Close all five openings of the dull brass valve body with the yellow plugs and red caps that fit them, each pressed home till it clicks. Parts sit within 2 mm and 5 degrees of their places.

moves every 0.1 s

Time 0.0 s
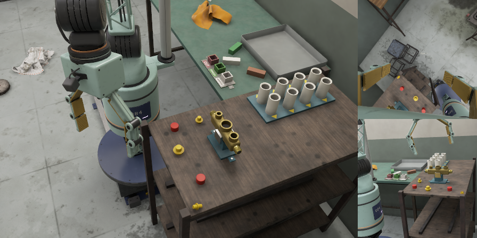C547 R449672387503597476420517558176e440557520

hold
B496500500
B484500500
B469500500
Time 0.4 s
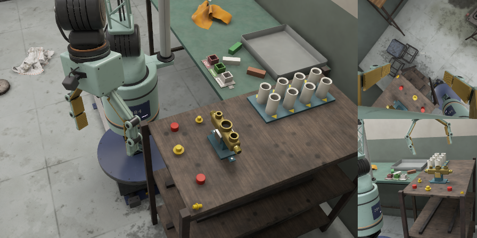C547 R448672388503597477420516558176e439557522

B456500500
B447501500
B444501500
B447500500
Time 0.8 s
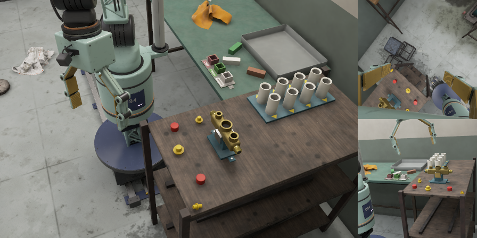C547 R439672411503597477420516558176e431557541

B455500500
B468500500
B483500500
hold
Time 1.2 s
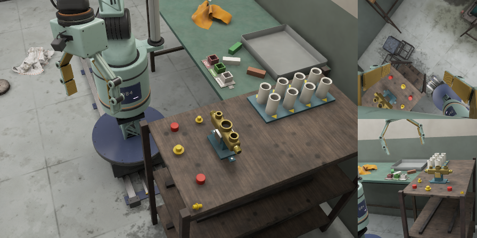C547 R434672422504597476420517558176e425557555

hold
hold
hold
hold
R501501501500500500460
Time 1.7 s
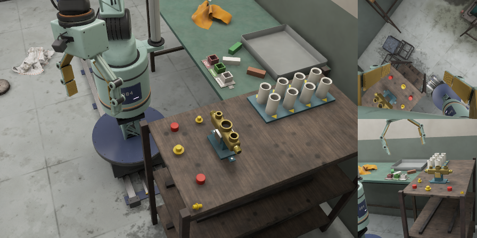C547 R435672421503597476420517558176e426557554

R504504504499500501460
R509509509499500502460
R517517516498499503460
R523524521497499504460
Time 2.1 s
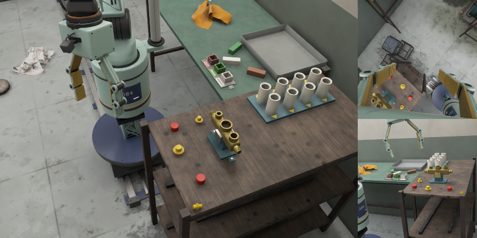C547 R438676424501597475420516557140e427557557

R528529527496499505460
R531531530495499505460
R534533532495499506460
R533533532496499506460
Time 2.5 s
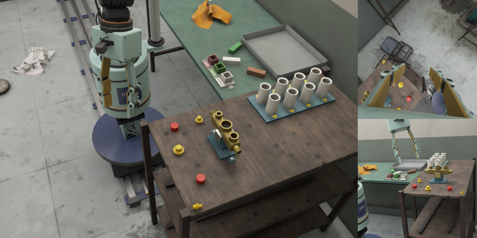C547 R451689436493594468418513555083e431555565

R533535531497499505472
R533535532497498504500
R533534532497498504500
R532534531497499505500
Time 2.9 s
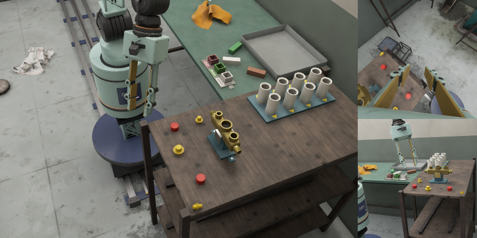C547 R465703449485591461416509553055e436555567

R532535530497499505500
R532536531497499504500
R532536531498499504500
R531537530498499504500
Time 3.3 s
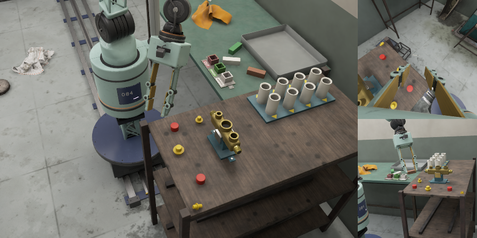C547 R479718462478586455415505552055e448557562

R531537529498499504500
R528536527498499504500
R524532523498499504500
R517527516499499503500
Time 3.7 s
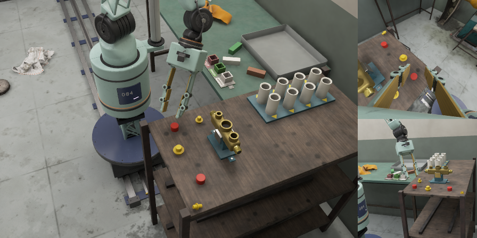C547 R491732473472581449414501550055e467563556

R510519510
R505513504501500500500
R501506501
hold
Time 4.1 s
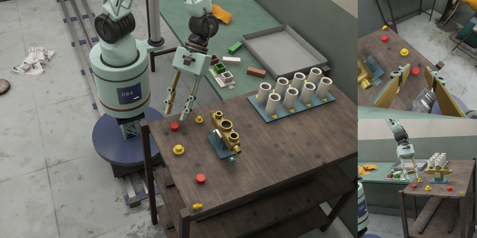C547 R494739476470580448413500550055e475566553

hold
hold
hold
hold
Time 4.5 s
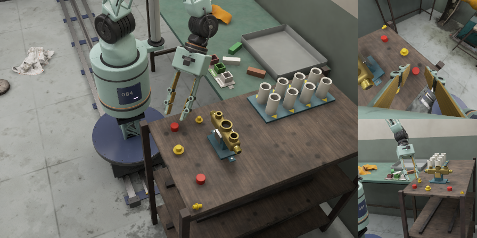C547 R494738476471581449413500550055e474566553

hold
R500500499
hold
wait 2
R500505498
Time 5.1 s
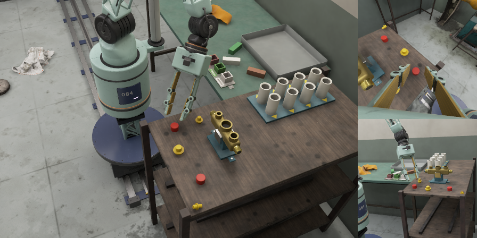C547 R494738476471581449413500550055e474566553

R499511495
R499517492
R498518492
R498518493
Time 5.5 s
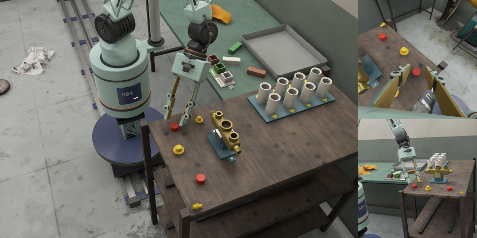C547 R493745473471581449413500550055e479569547

R497516495
R498513496
R499509497
R499505499
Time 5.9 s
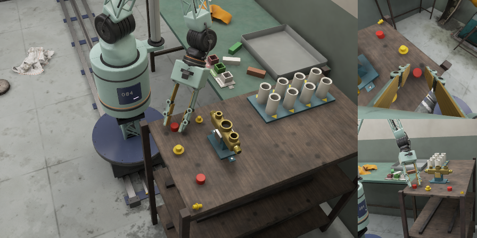C547 R492750471471581449413500550055e483572543

hold
hold
R500500500500500500460
R500500500500500500460
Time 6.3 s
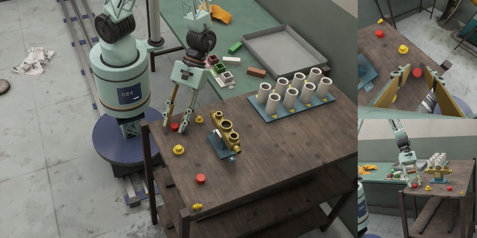C547 R492751471471581449413500550053e483573542

R500500500500500500460
R500499500500500500460
R500500500
hold
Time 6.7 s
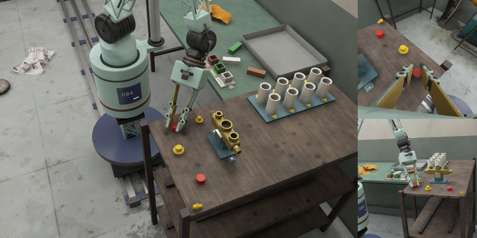C547 R492751471471581449413500550032e483573542

hold
hold
R500498501498502499500
R501495502496504498500
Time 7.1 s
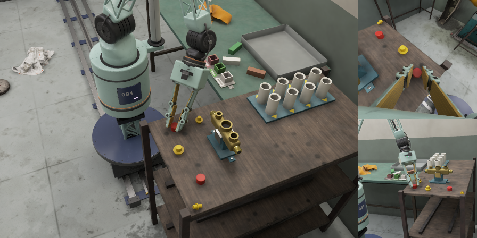C547 R492750471471580448414502551031e483573543

R502492505494507497500
R503490506492510495500
R505489507489512494500
R506488507487512493500
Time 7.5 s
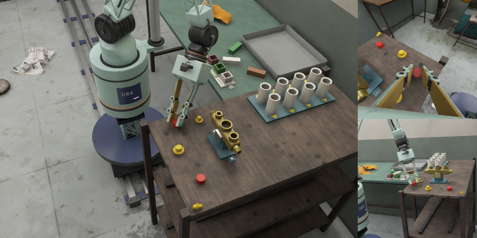C547 R494746474469576442423516562031e485572547

R508488509486512492500
R509489509486512492500
R511491509487511491500
R512492508487511490500
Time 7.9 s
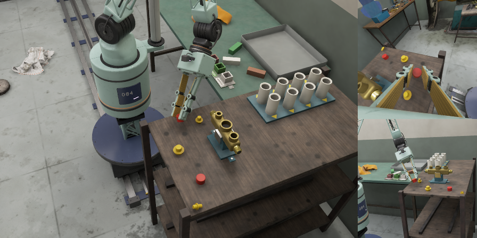C547 R498741478468568433438538569031e490572553

R512492508486510490500
R513493507486509490500
R513494507486509489500
R513496507486508488500
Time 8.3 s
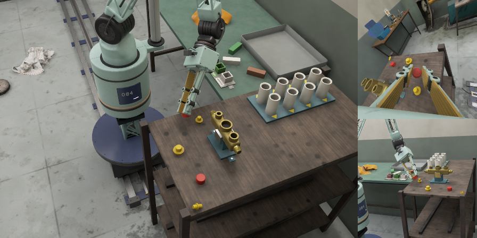C547 R503738481469558425456561566031e498575557

R514497507486508487500
R515497506486507487500
R515498506487506487500
R515498506487506487500
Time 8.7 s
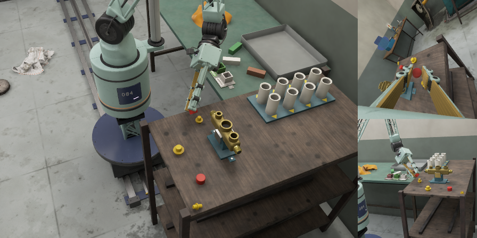C547 R509737483471549418476579556031e508580561

R514499505487505486500
R515500504487505486500
R515500503487504485500
R515500503487504485500
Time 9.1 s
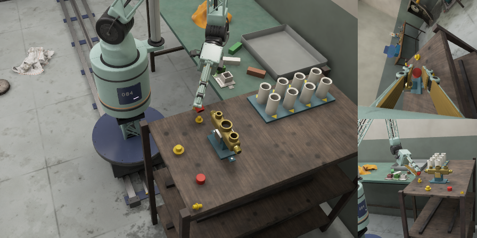C547 R516737485475539411498591540031e519587565

R514500503487503484500
R515501502488502484500
R514501500489502484500
R513501498490502485500
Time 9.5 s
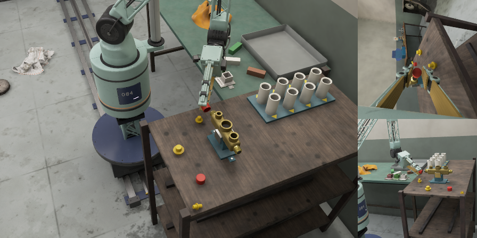C547 R521737485479529407521595525031e529594567

R511501497491502487500
R508501497493502489500
R505501496495501492500
R503501497497500496500
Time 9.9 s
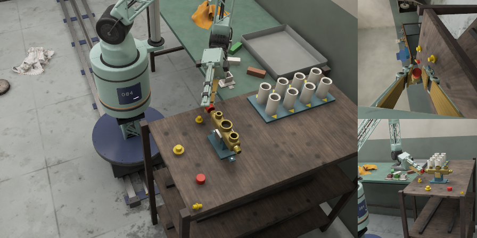C547 R525737484480523405535592515031e535600566

hold
R500500500
hold
R500499500500500499500
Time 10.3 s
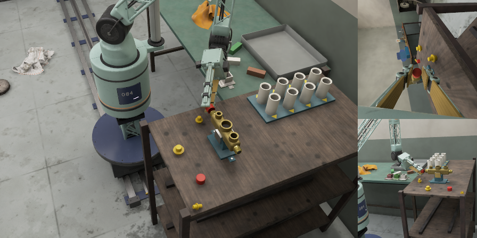C547 R525738484480523405535592515031e536601566

hold
R500500500
hold
R501500497
R502500493
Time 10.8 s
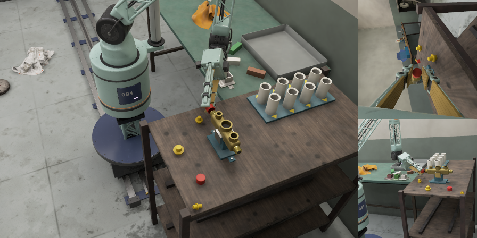C547 R525738484481523405536592515031e535601566

R503500490
R504500490
R504500490
R504500490
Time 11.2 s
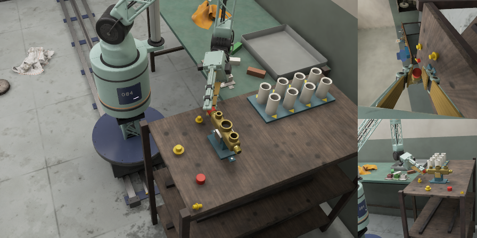C547 R526738479480523405536592515031e535601562

R504500490
R505500491
R504500490500499500500
R505500488
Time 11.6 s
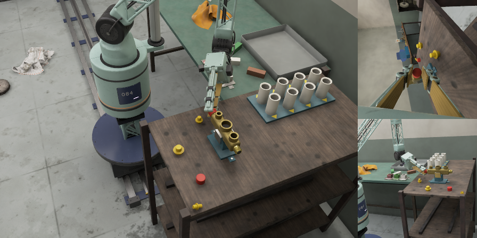C547 R527738478480523405535592515031e534601561

R505500488
R505500488
hold
hold
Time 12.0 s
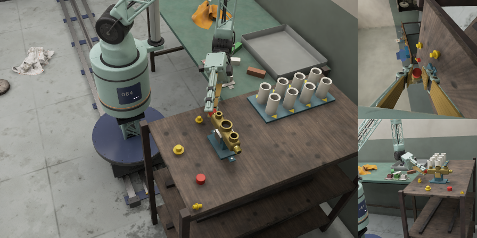C547 R527738477480523405535592515031e534601561

R502500495
R500500500
R499500501
R499499501
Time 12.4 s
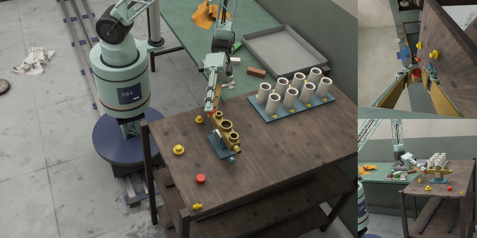C547 R527738477481522405536592514031e535601561

hold
hold
R500500500
hold
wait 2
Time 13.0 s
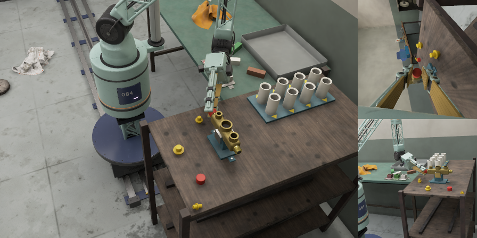C547 R527738477480522405536592514031e535601561

R500500500500500500500
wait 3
R500500500500500500518
hold
hold
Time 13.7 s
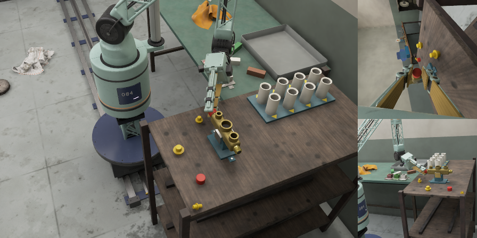C547 R527738477480522405536592514035e535601561

hold
hold
hold
R500500501
R499499505501501498500
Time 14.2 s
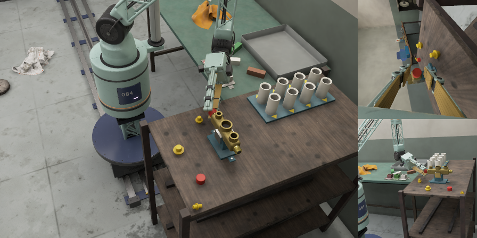C547 R527738478480522405536592514050e535601561

R498498511503502495500
R496496517505504492500
R492496520506506490500
R485495520508508487500
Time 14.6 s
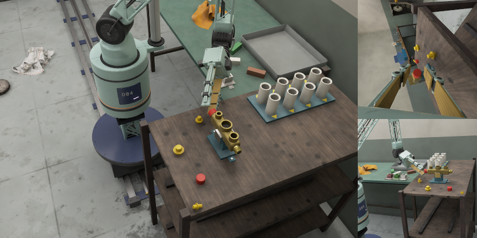C547 R526736484478529407546587517049e529594566

R477496515509508485500
R472497504509508485500
R471499493509509485496
R472499483510509485500
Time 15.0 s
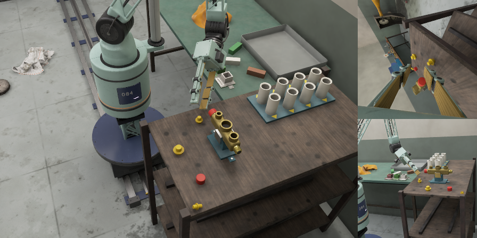C547 R515735486477544414565573520049e513582566

R475499478510509485500
R478500474509508485500
R482500472509508485500
R483500470508508484500
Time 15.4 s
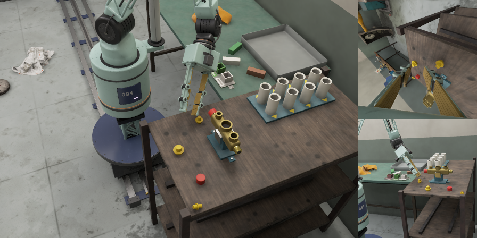C547 R506735476478560423582555519045e492572557

R485500470508508484500
R487502470508508485500
R488502469508507485500
R490502468508507484500
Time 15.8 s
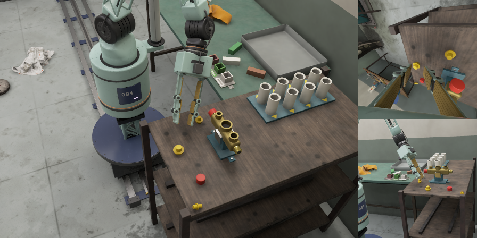C547 R500736463484573434593533514045e475567550

R490502468508508484500
R492503468508507485500
R494505470507507486500
R495505475505506488500
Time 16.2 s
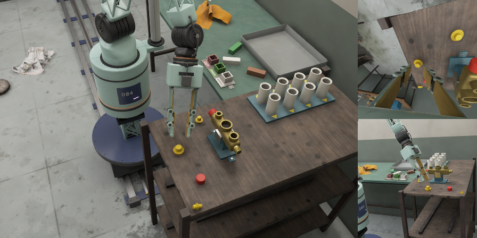C547 R497738450494583444599511505045e464566543

R498505481504504490500
R498505488503503493500
R499504494501502496500
hold
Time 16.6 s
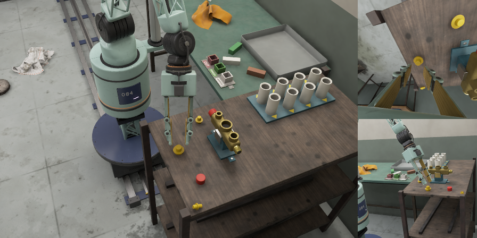C547 R496740444500586449600500500045e461567538

R500500500
hold
hold
R501505499
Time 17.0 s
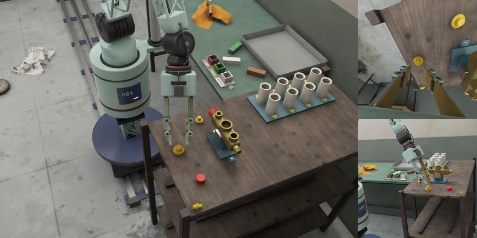C547 R496740444500586448600500500045e461567538

R501510497
R500515496
R499514496
R500512497
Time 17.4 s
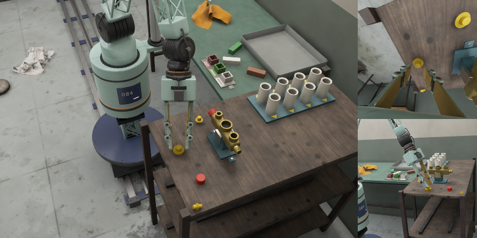C547 R496745442500586448600500500045e464569533

R500509498
R500506499
R500502499
hold
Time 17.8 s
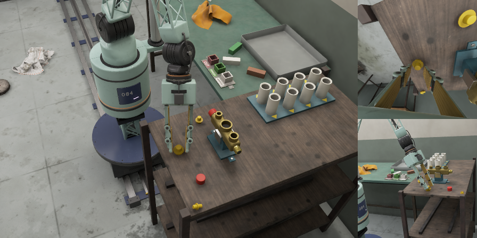C547 R496748442500586448600500500045e465571531

R500499500500500500460
R500500500500500500460
R500500500500500500460
R500500500500500500460
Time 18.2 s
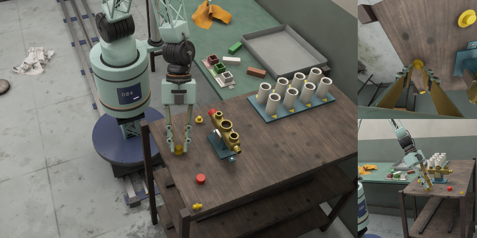C547 R496748442500586448600500500025e465571531

R500500500500500500467
hold
hold
hold
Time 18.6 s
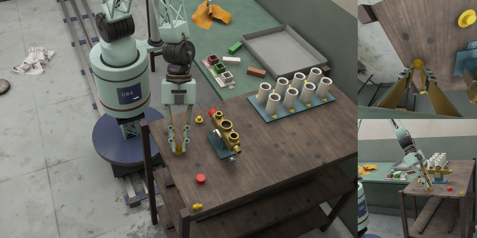C547 R496748442500586448600500500022e465571531

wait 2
R501494501500499500500
R503487503500498500500
R508478505500497500500
R514473505500496500500
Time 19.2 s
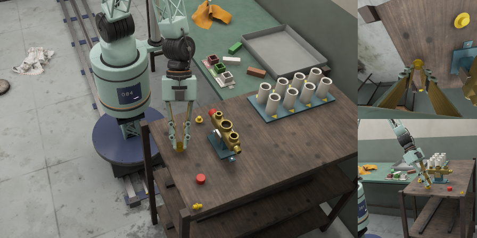C547 R497743443501585448600500503022e463568535

R520468506501496500500
R524466506501495500500
R529464505500494499500
R533463505500493499500
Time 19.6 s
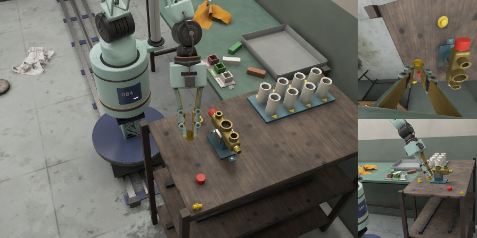C547 R507728445505586449600500509022e459563547

R537465505500493499500
R541467506500493499500
R544473506500493499500
R545479505500493499500
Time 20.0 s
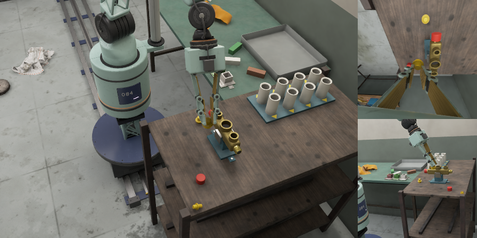C547 R524715448509586449598500519022e458561554

R540489504500494499500
R532497503500495499500
R520504502
R510508501500497499500
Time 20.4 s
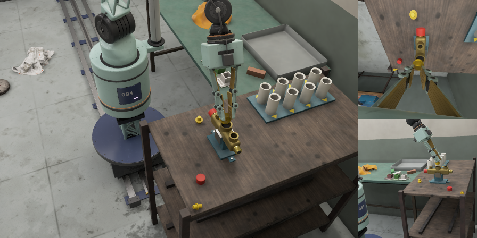C547 R537712449512586450597501524022e463562554

hold
R501502500
hold
hold
